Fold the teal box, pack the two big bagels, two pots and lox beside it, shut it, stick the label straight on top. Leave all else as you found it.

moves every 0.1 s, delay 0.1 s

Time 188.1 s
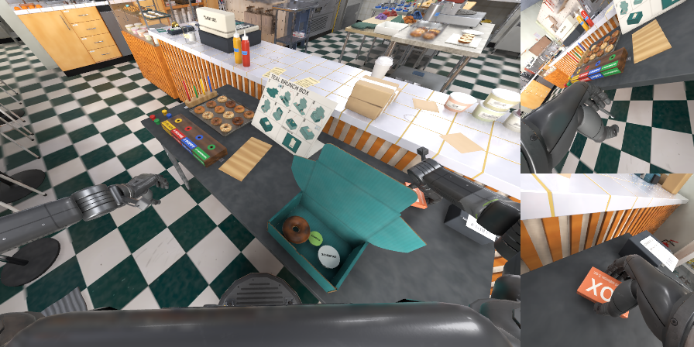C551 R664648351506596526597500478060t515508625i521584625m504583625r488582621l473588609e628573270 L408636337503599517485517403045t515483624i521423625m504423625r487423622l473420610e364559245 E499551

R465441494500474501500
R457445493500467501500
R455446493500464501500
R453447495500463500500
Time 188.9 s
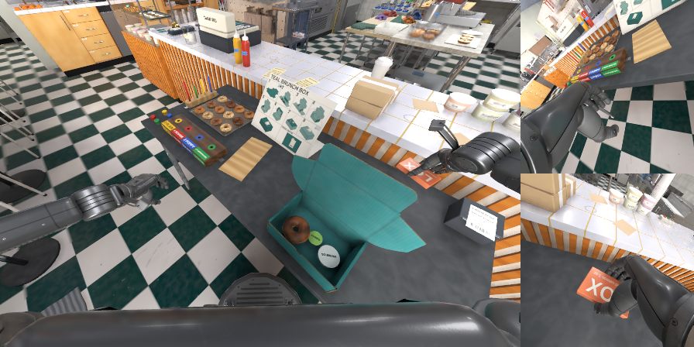C551 R629605346483596521577500563060t515508624i521584625m504583625r488582621l473589609e638549244 L408635337503598517485517403045t515483624i521423625m504423625r487423622l473420610e364559245 E499551

R452446496500463501500
R452445496500463501500
R452446497500463501500
R452447497500463501500
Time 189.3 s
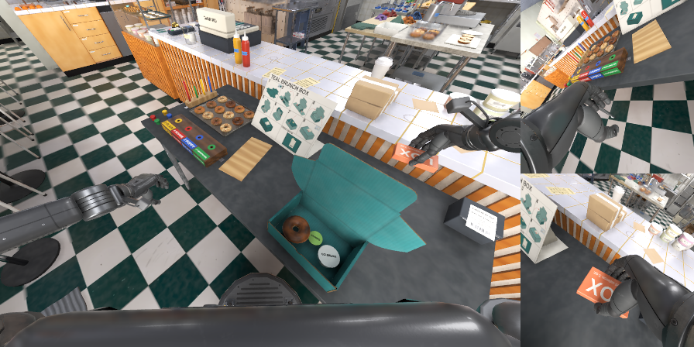C551 R610584344475596510538500593060t515508624i521584625m504583625r488582621l473589609e638546241 L409635337503598517485517403045t515483624i521423625m504423625r487423622l473420610e364559245 E499551

R451446498501462501500
R451446497501463501500
R454449497500465501500e494509543
R469466498500477500500e495504533
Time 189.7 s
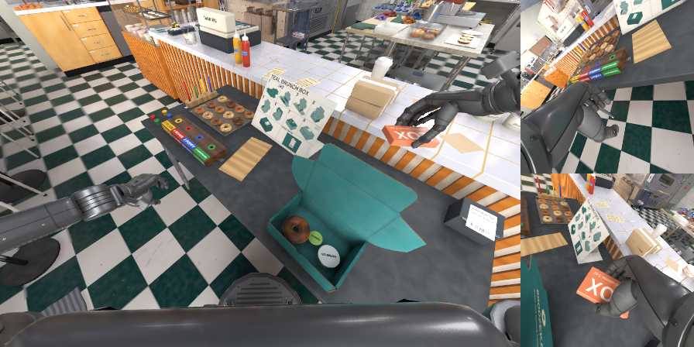C551 R593566342473596499495500600060t515508624i521584625m504583625r488582621l473589609e638549249 L408635337503598517485517403045t515483624i521423625m504423625r487423622l473420610e364559245 E499551

R487485500500490500500e497500514
hold
hold
hold
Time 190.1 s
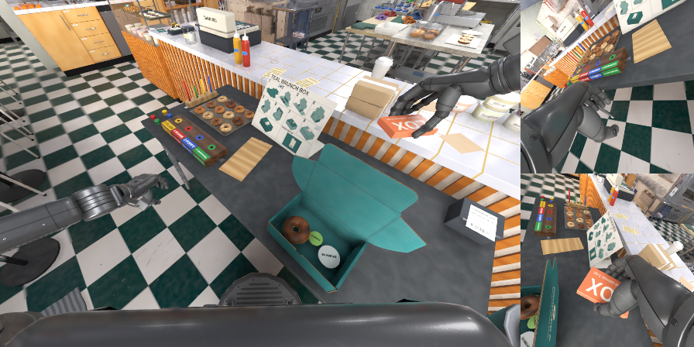C551 R588560341474596495480500598060t515508624i521584625m504583625r488582621l473589609e636550257 L409636337503598517485517403045t515483624i521423625m504423625r487423622l473420610e364559245 E499551

hold
hold
R500500501
R500500501
hold
